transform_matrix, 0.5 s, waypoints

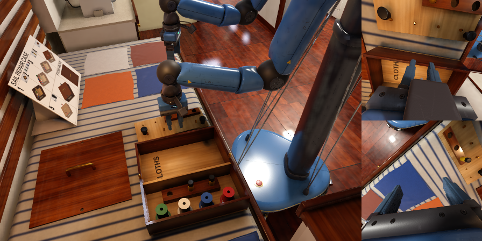R 532 3 937, 0 0 -100, 0 100 0, 94. L 465 316 845, 0 0 -100, -90 -43 0, 30. Base. Camera 271 922 1484, 19 -69 -70, -98 -21 -7
right matrix: -1.000 0.000 0.000 0.532 0.000 1.000 -0.001 0.003 0.000 -0.001 -1.000 0.937; gripper: 0.094
left matrix: 0.427 -0.904 0.001 0.465 -0.904 -0.427 -0.001 0.316 0.001 -0.001 -1.000 0.845; gripper: 0.030
base: 0.000 0.000 0.000

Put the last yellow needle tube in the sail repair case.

left matrix: 0.427 -0.904 0.001 0.524 -0.904 -0.427 -0.001 0.185 0.002 -0.001 -1.000 0.824
